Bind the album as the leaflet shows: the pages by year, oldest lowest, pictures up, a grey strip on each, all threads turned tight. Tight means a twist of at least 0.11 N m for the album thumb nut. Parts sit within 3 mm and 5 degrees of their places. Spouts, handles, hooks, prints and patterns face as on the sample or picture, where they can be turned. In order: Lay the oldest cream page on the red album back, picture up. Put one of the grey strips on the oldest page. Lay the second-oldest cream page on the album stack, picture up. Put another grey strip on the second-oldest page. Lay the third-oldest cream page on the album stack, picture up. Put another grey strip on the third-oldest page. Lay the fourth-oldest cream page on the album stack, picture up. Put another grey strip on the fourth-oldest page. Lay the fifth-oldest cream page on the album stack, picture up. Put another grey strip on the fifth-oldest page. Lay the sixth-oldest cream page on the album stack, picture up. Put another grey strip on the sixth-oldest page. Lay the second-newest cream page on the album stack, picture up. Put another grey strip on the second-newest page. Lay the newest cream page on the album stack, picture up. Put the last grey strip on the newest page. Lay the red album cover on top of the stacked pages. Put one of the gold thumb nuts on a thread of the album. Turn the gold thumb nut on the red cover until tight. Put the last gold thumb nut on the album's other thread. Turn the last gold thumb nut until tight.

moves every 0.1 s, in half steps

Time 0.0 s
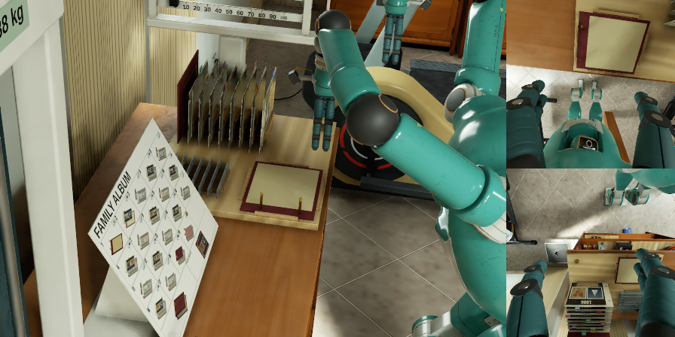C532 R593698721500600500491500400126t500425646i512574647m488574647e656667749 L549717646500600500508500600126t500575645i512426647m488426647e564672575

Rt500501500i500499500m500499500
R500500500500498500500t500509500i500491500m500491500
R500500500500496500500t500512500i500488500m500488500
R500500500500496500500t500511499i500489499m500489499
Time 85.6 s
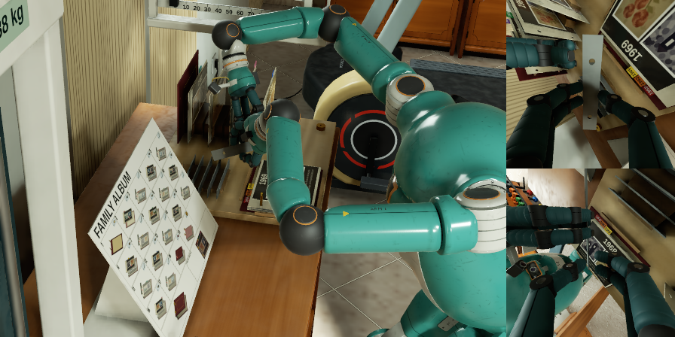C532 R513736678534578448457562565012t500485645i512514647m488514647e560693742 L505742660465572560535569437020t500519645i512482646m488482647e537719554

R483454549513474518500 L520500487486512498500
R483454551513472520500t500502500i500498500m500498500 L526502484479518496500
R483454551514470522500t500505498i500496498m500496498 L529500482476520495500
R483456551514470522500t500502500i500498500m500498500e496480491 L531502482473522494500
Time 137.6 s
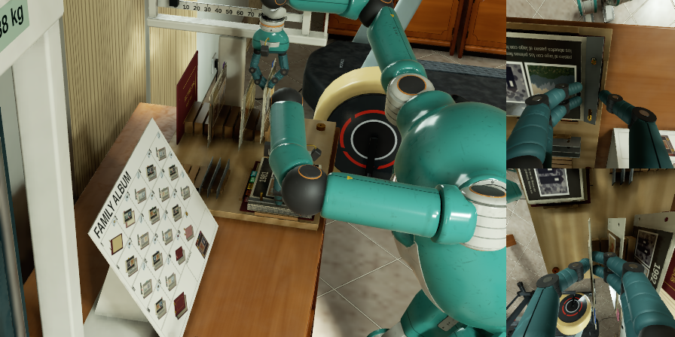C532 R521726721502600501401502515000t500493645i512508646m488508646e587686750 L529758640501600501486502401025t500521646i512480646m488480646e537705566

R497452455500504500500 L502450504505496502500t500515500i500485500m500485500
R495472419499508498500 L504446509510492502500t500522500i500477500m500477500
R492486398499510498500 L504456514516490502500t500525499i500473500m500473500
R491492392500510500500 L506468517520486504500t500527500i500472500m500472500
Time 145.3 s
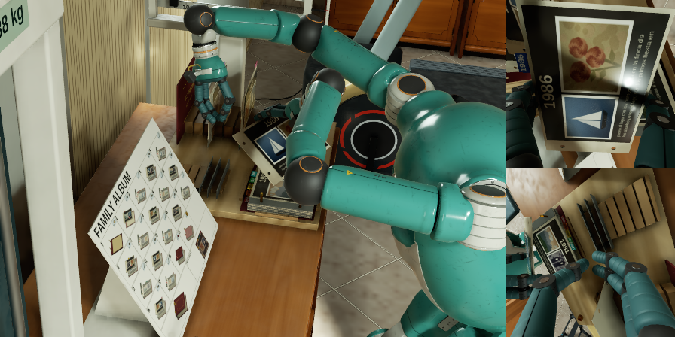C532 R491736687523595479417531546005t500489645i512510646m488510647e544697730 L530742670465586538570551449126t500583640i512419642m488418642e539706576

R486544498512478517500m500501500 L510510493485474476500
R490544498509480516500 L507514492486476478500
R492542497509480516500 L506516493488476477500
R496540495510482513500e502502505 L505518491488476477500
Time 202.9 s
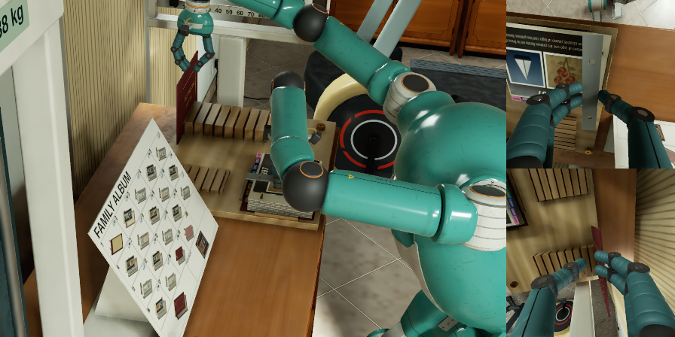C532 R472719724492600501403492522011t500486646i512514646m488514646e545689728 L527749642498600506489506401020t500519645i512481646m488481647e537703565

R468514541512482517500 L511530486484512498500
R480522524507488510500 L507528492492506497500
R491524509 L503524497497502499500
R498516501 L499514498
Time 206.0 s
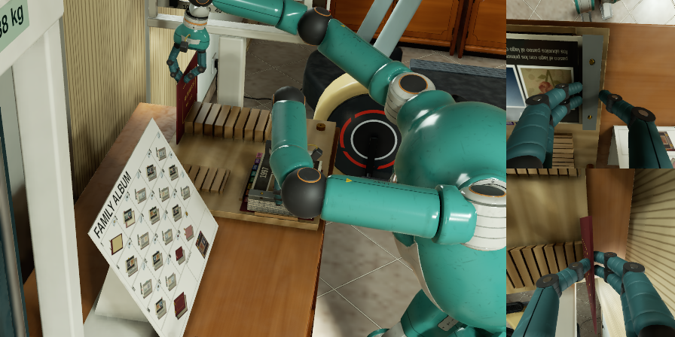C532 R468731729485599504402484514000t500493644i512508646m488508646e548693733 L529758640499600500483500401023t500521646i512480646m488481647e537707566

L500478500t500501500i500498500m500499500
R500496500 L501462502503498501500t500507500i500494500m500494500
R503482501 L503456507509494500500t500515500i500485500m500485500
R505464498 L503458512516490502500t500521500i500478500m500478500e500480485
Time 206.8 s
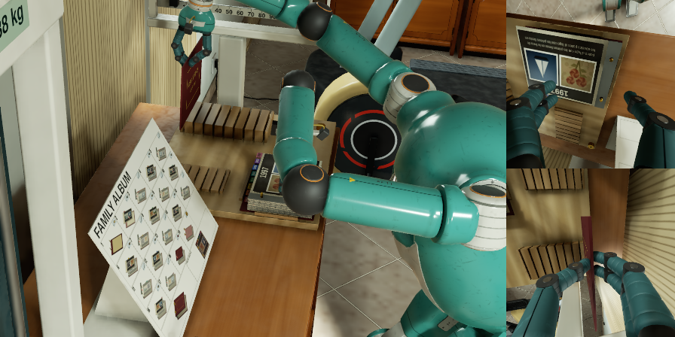C532 R472716724486599504402486516000t500493644i512508646m488508646e548689731 L530744645494598520496520402109t500564646i512438647m488438647e537702561

R541462436496516486500 L506478517521486504500t500524495i500472492m500473493
R543484430494526481500e492486486 L506478517521486502500t500525488i500472486m500473487
R545494429492528477500e493482485 L503480516519486503500t500525483i500473484m500471483
R546496431489528476500e496480486 L503480516520486504500t500520484
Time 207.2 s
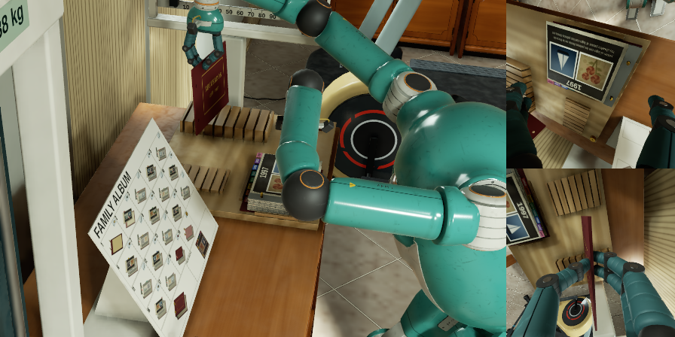C532 R482712709500600500406500535000t500493644i512508646m488508646e547685728 L531739649488593534506534406126t500594633i512403633m488404634e537703558

R546496431489528476500e496480486 L503482516521486504500i500490493
R545496434489528476500e500480489 L502482519521488504500
R543498439489528476500e501486493 L499484518521488504500
R541504444488528477500 L499486518521486504500
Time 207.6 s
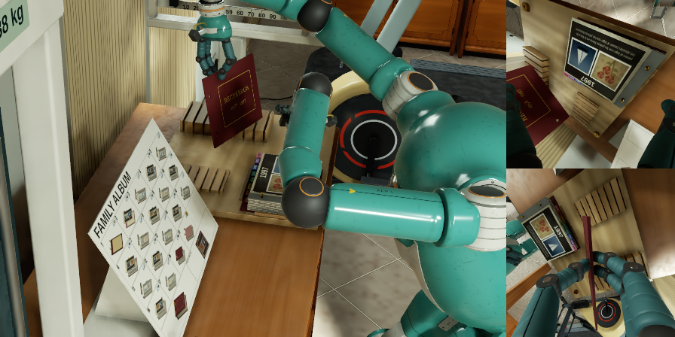C532 R491712695516598491417518553000t500493644i512508646m488508646e546681726 L531736654482587547514549414126t500602626i512397629m488398629e537705555

R538506452484528479500 L499488518520486504500
R539508459482528480500m500483492 L499488518520486504500
R537510466481528482500 L497490519521486504500
R535512467481528482500 L497490517521486504500
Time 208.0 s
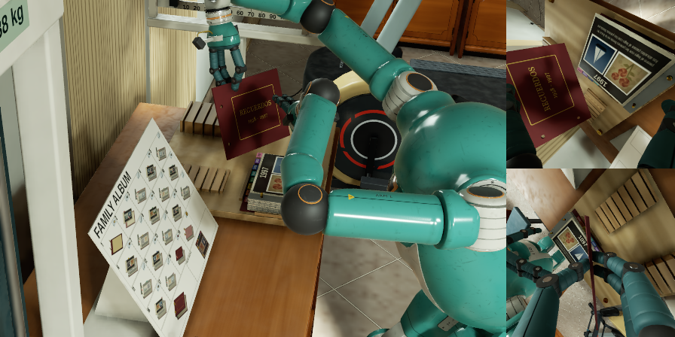C532 R500714685525593474434536565000t500493645i512508646m488508646e548683729 L530733658474578557521562424126t500602626i512397629m488398629e537708554

R534512467480526480500 L495492518521486504500
R534512469480526480500 L495492518521486504500
R532510473482524484500 L496494520520486504500
R527508477485520487500 L496494520520488504500
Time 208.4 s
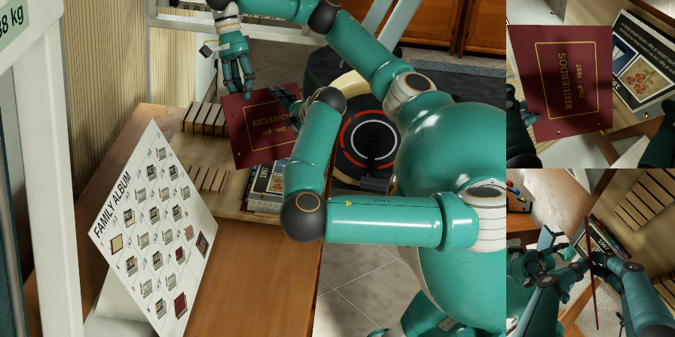C532 R507716678530585457452552570000t500493645i512507645m488508646e553686734 L529731662465568565526574437126t500602626i512397629m488398629e537712554

R519506483489514490500i500485493 L495494518520488504500
R510504489493508494500 L494494516520486504500
R504502494497504497500 L495494513517490503500
L498496510510494502500
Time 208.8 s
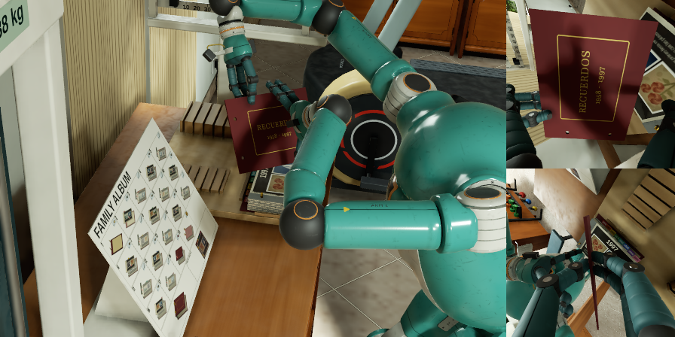C532 R509717676530582451458557570000t500493645i512507645m488508646e556687737 L528730665458558570528582450126t500602626i512397629m488398629e537717555

L498500505505496502500
hold
hold
hold
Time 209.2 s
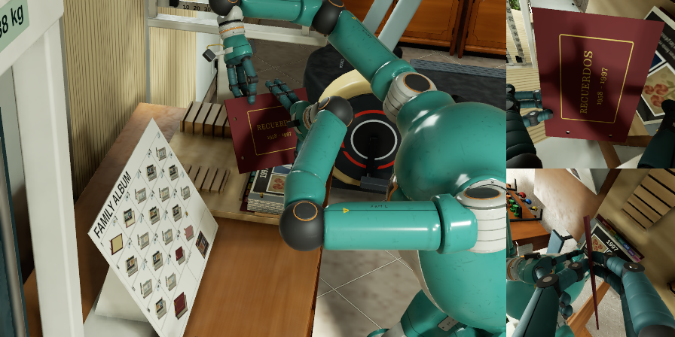C532 R509717676530582451458557570000t500493645i512507645m488508646e556687737 L527730666456556570528583451126t500602626i512397629m488398629e537718555

L492508506497500503500
L482518514494500507500
L479522521494502507500
L479522522496502506500
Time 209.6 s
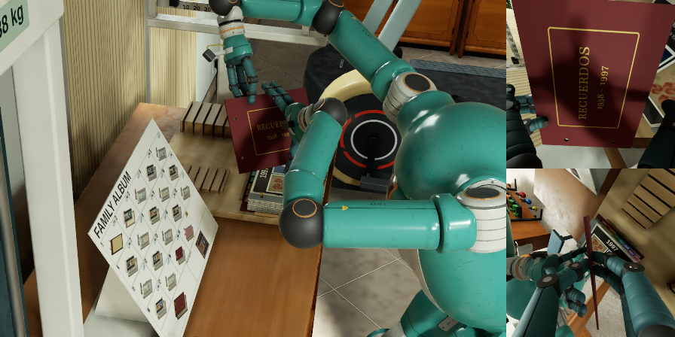C532 R509717676530582451458557570000t500493645i512507645m488508646e556687737 L524733669455557569524582448126t500602626i512397629m488398629e537718558

L484518518
R502500499 L490512513
L494506507e500496504
hold
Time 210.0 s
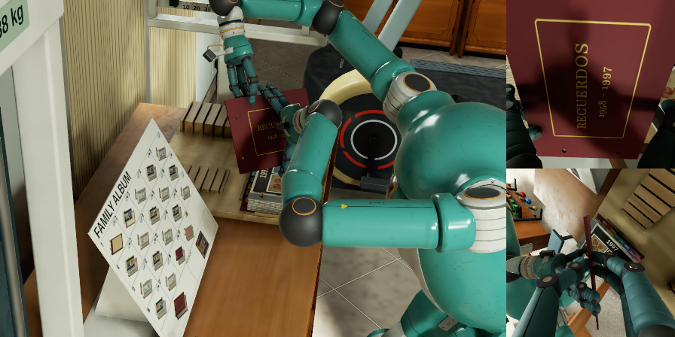C532 R509717676530582451458557570000t500493645i512507645m488508646e556687737 L522736672454557568524582448126t500602626i512397629m488398629e537719560

L500500500
hold
Lt500492507i500510505m500510505
Ri500486494m500483491 Lt500488510i500514508m500513508
Lt500488510m500512507
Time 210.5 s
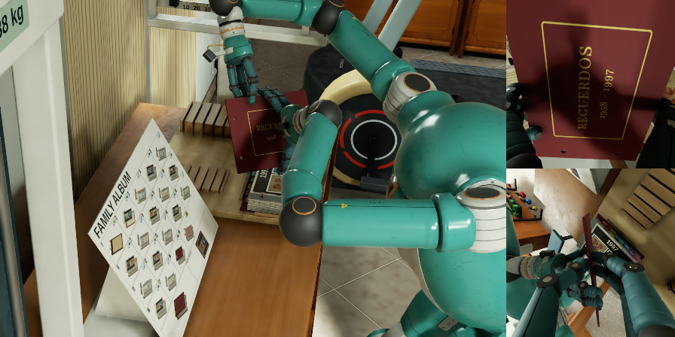C532 R509717676530582451458557570000t500493645i512507645m488508646e556687737 L522736672454557569524582448126t500596631i512405633m488405633e537719560

Lt500499500i500497499m500499500
Lt500498501i500499500m500500501
Lt500497501i500501502m500502502
Lt500493505i500509505m500509505
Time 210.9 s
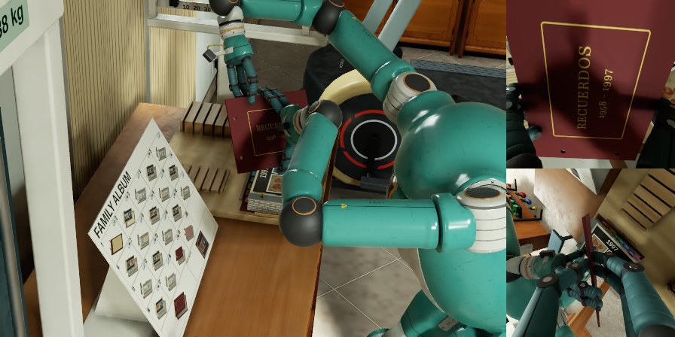C532 R509717676530582451458557570000t500493645i512507645m488508646e556687737 L522736672454557569524582448126t500595631i512404633m488404633e537719560

Lt500492505i500509505m500510505
Lt500492505m500509505
Lt500491506m500508505
Lt500490506i500507504m500508505
Rt500511495i500493498m500491496 Li500508505m500509506
Rt500499500i500499500m500499500 Lt500489507i500509505m500510506
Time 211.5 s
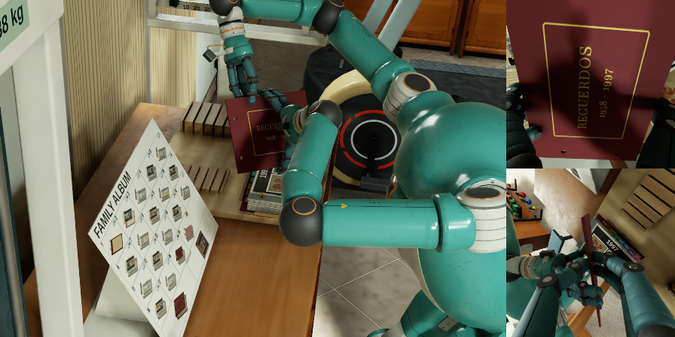C532 R509717676530582451458557570000t500492645i512507646m488509646e556687737 L522736672454557569524582448126t500594632i512407634m488406634e537719560

Rt500499500i500501500m500501500
Rt500498500i500503500m500502500
Rt500497499i500504499m500503499
hold
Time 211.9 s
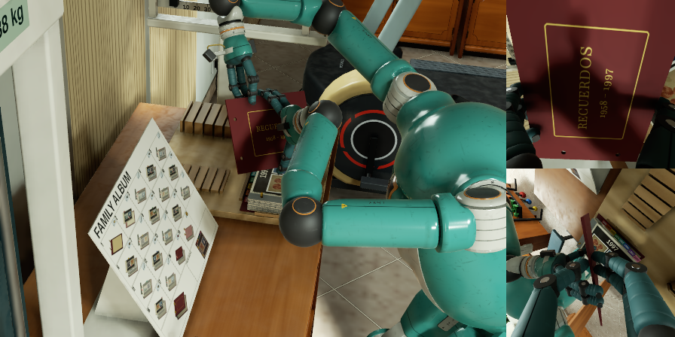C532 R509717676530582451458557570005t500489645i512510646m488512646e556687737 L522736672454557568524582448126t500595632i512407635m488407634e537719560

Ri500502500m500502500
Rm500501500
R496492506t500495501i500504501m500504501
R491476515i500504501
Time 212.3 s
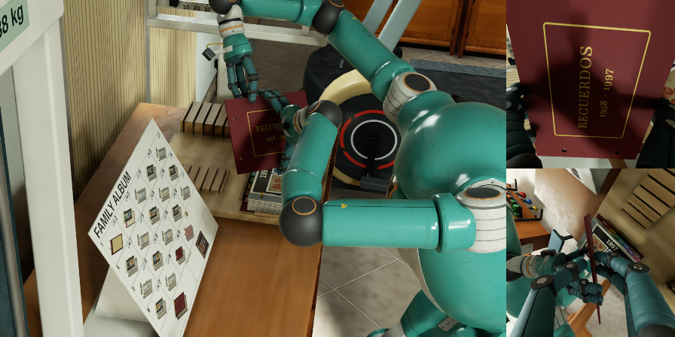C532 R509716677530582451458557570012t500485645i512513646m488515646e556687737 L522736672454557568524582448126t500595632i512407635m488407634e537719560

R484464523501498502500t500490501i500510501m500508501
R475460528502494504500t500490500i500511501m500509500
R473474527506486508500m500508500 L502500499499496498500
R471502519511478515500e479486477 L504502498495492494500
